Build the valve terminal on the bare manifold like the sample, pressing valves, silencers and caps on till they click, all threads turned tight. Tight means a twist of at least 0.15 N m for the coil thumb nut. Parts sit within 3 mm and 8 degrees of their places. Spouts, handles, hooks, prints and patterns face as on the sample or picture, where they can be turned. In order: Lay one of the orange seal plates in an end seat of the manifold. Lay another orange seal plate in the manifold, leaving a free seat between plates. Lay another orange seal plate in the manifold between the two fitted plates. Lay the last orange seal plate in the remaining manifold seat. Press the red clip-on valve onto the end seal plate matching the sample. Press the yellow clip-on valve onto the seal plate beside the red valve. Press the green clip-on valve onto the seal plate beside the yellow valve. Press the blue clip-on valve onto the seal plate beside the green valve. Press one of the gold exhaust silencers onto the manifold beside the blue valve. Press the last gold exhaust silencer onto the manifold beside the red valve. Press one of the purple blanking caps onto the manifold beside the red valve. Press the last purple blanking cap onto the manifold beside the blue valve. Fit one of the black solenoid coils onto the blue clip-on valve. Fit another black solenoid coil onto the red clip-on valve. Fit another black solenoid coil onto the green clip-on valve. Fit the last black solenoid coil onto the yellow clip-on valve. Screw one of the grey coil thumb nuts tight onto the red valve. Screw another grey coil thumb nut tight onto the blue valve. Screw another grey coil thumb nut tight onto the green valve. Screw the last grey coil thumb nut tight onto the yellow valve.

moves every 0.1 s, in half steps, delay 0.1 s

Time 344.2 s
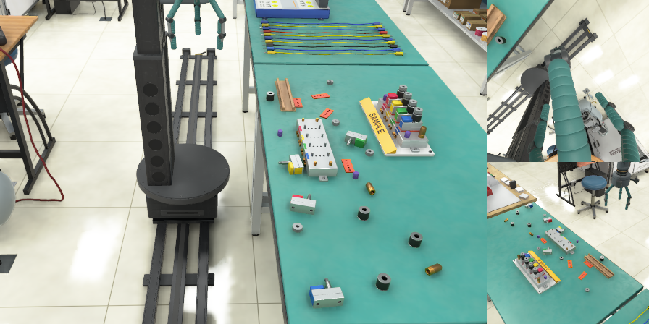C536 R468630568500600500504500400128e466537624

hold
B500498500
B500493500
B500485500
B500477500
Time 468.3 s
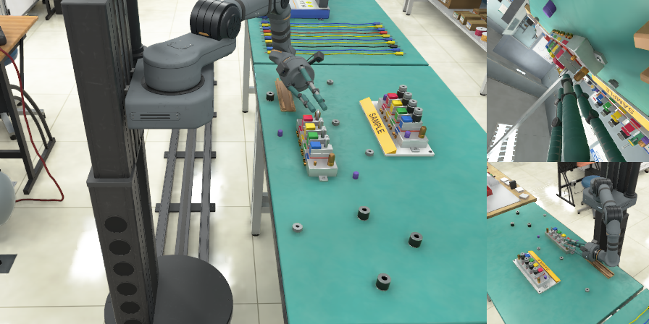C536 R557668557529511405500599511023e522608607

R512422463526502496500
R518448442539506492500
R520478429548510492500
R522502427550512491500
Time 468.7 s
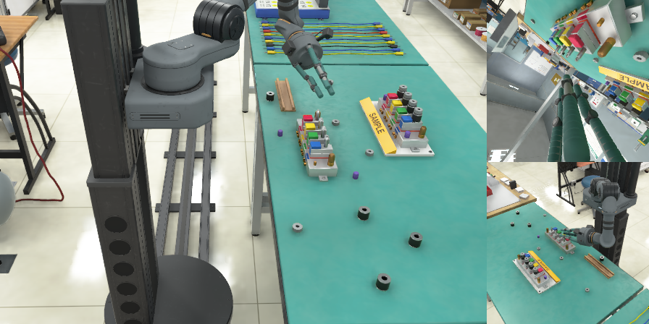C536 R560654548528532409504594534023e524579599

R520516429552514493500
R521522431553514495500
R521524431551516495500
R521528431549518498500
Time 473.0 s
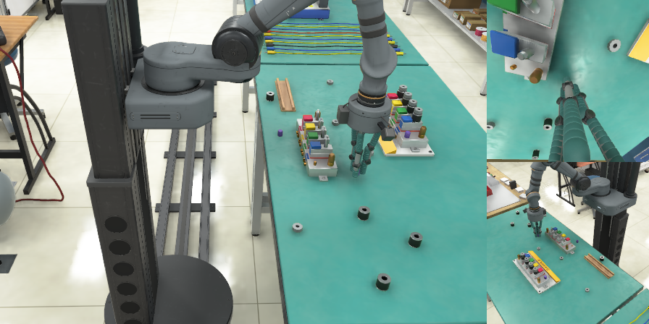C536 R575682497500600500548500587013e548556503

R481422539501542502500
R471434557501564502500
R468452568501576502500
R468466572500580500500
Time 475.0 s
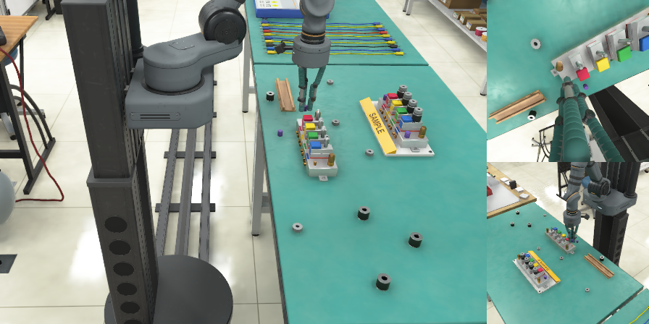C536 R547672555499600500529500404013e523544551

R500516500
hold
hold
R499500498
R499506498
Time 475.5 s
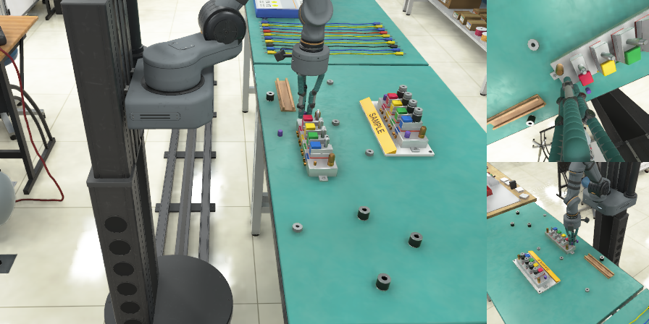C536 R547676555500600500529500404013e527547551

R499510498
R500512500498500501500
R498510501
R498512501
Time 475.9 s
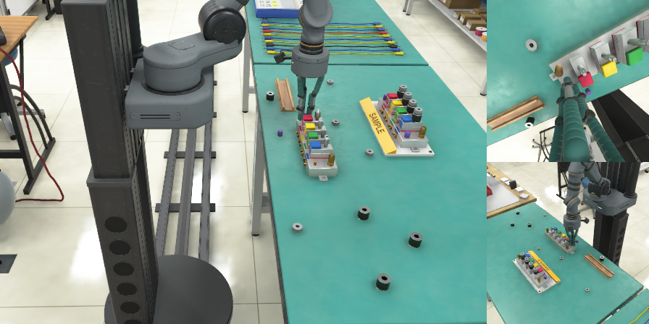C536 R547678555500600500529500404013e528548552

R500512500
R500512500
R500510500
hold
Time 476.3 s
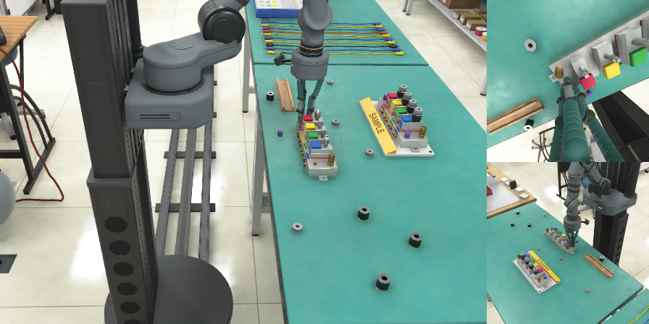C536 R547679555500600499529499404013e530549553

hold
R500516500500500500490
R500520500
hold
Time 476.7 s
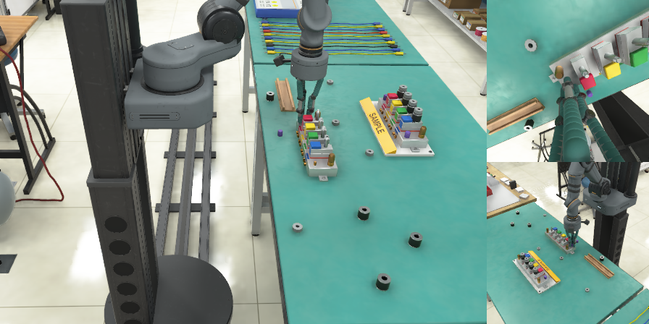C536 R547680555500600500529499404013e530549553

hold
hold
hold
R499508498e499506502
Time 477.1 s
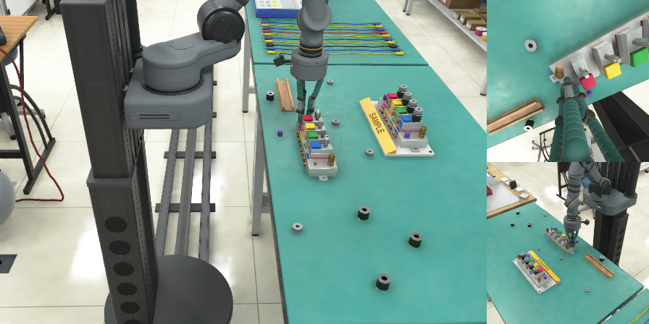C536 R547680555500600500529500404013e530549553

R498500499
R498498499
hold
hold
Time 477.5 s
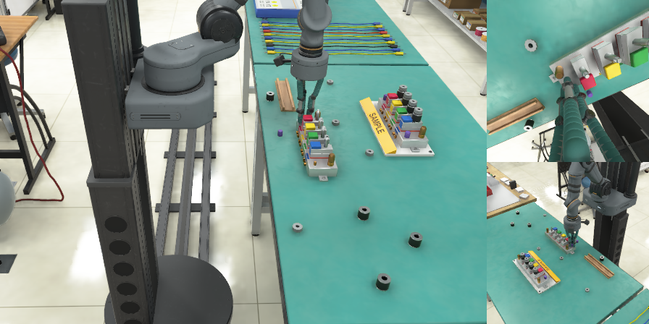C536 R547680555500600500529500404013e529549553

R499498498498500501510
R499500498500500500507
hold
hold
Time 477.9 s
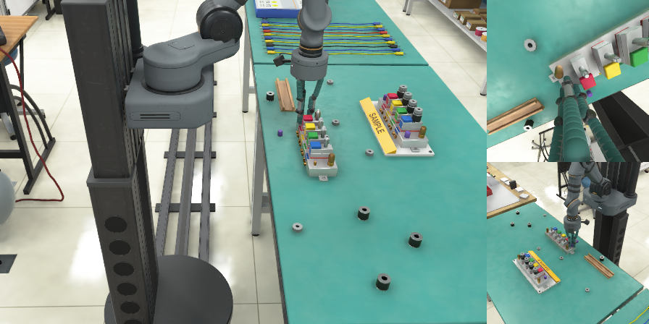C536 R547680555500600500529500404020e529549553

hold
R501500502
hold
hold
R500482500500500500504
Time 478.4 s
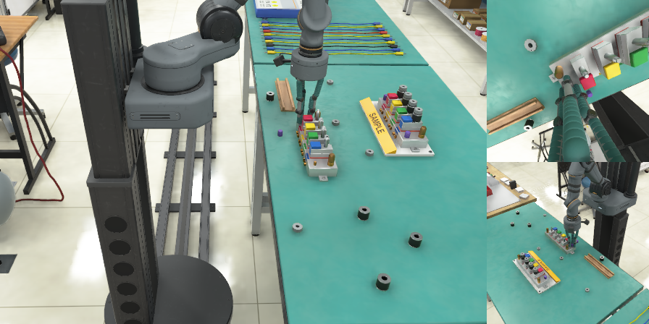C536 R547680555500600500529500404020e529549553

R498460499498502501500
R490440495500512500500
R481432491500524500500
R465450481500546500500e424472491
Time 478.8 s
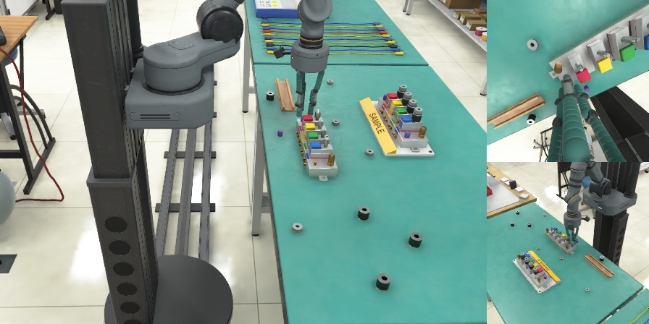C536 R546672555500600499525499403024e521544551

R450478473498566501500e434488503
R441504472499574502500e453500504
R444522473499572502500e476512503
R458544477498556501500e502522501
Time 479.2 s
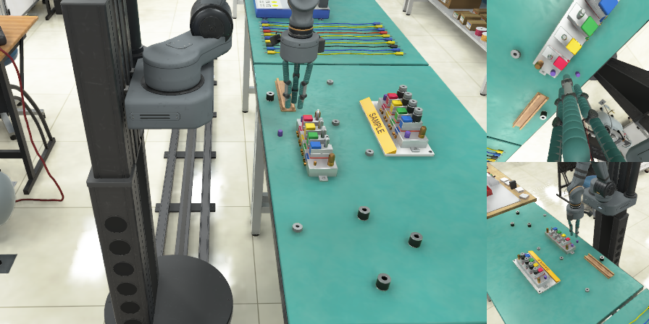C536 R536666550500600500483500402024e508540550

R473556485498536501500e523534499
R485558492498520501500e531540499
R495550497500508500500e529540498
R498538499500502500500e518534499
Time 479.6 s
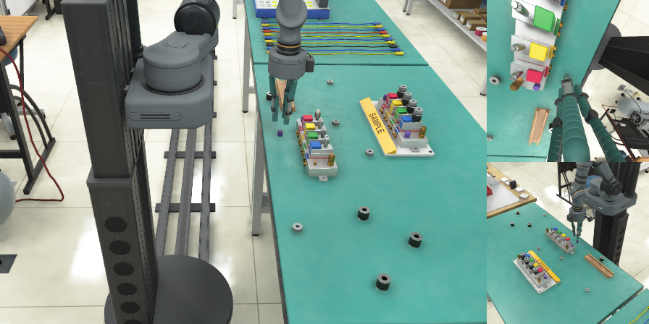C536 R530676546499600499454499411024e511546549

R499526498e506524500
R500514500e501510502
hold
hold
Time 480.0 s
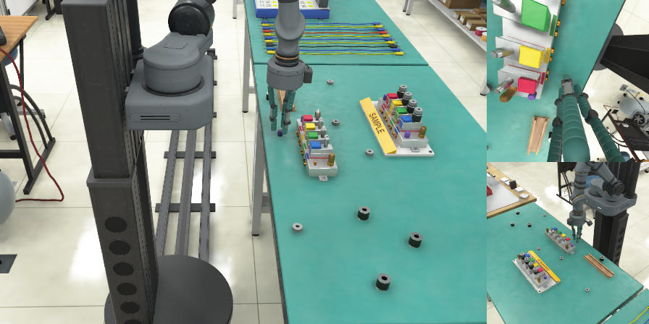C536 R529683546499600499453499412024e514552549

hold
R502508499
R500516500
R500518500
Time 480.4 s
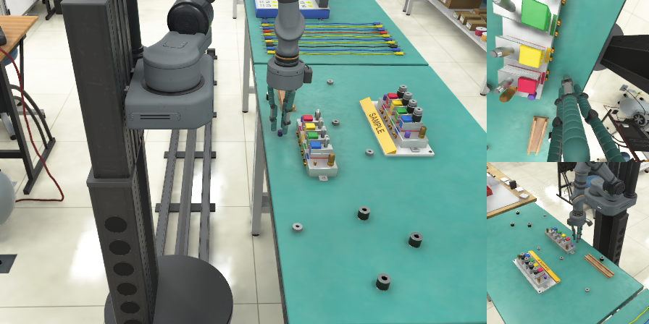C536 R530683546499600499453499412024e514552549

R500516500
R500510500
hold
Re489502497
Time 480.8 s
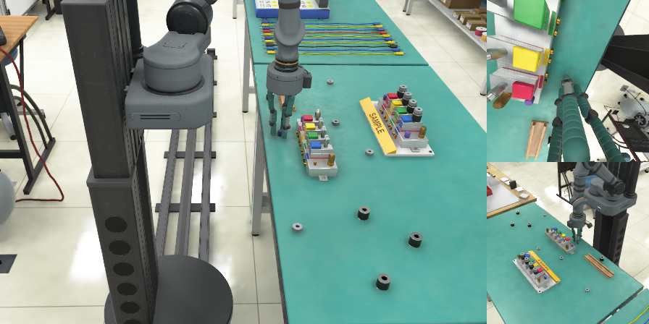C536 R529687546499600499453499412024e517555549

Re490500501
hold
hold
R500500500500500500485
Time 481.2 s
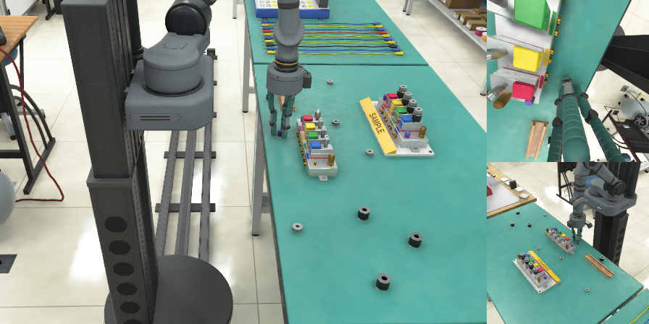C536 R529687546499600499453499412024e515555549

hold
hold
hold
hold
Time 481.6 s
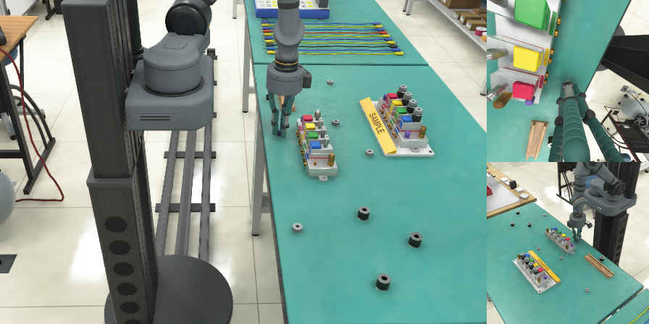C536 R529687546499600499453499412014e516555549

hold
hold
hold
R499480498
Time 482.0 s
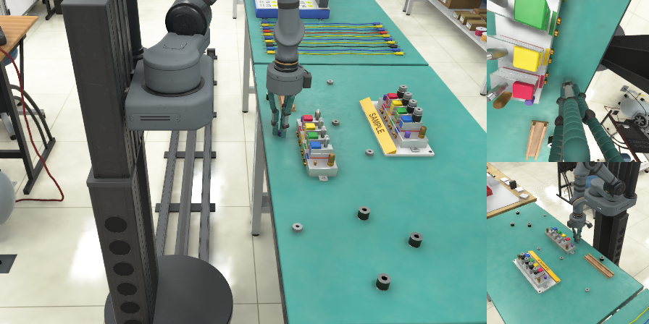C536 R529687546499600499453499412013e516555549

R501456498e455470503
R504430493500502500500e430456504
R507416481500508500500e430452498
R520422450500518500500e458460479
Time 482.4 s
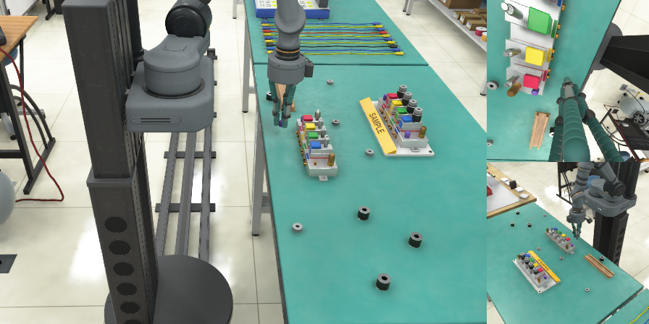C536 R530675545500600499452499413013e507550549

R535444416501526502500e490480461
R544470397501532502500
R546488390500536500500
R544502391500536500500
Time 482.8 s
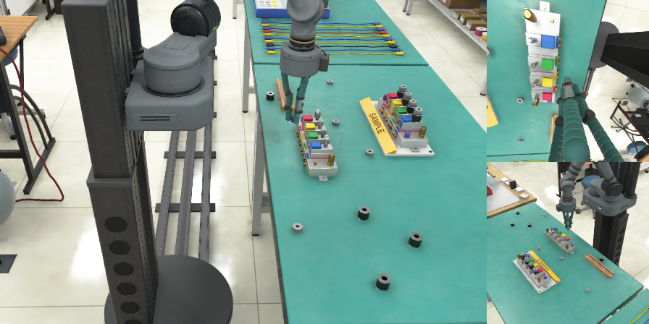C536 R537665528499600500435500424013e503544542

R542510397498534501500
R537518409498530499500
R532522426498524499500
R522530447498516499500
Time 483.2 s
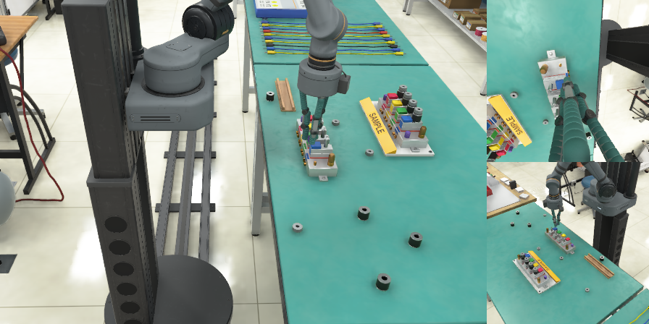C536 R546668507499600501419499442013e513548529

R514536469499510498500
R506534486499506498500
R501526496
R500512500
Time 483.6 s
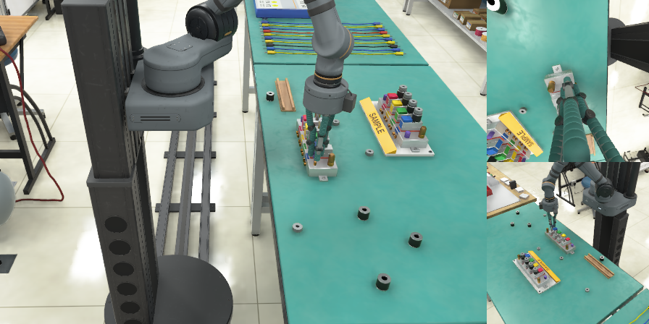C536 R548675501499600500415500448013e520553521

hold
R500500500
hold
R500502500500500500490
R500504500
R499508502
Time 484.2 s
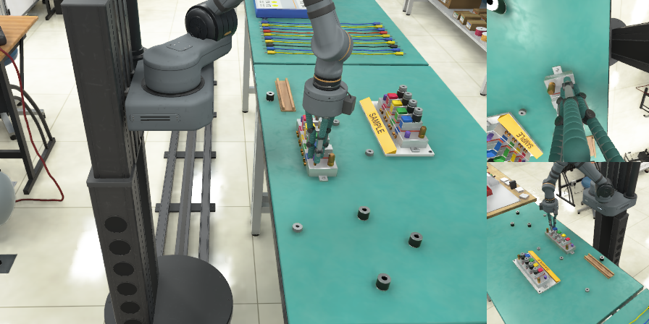C536 R549676501500600500415500448013e520554521

R499512502
R500512500
R500512500
R500512500
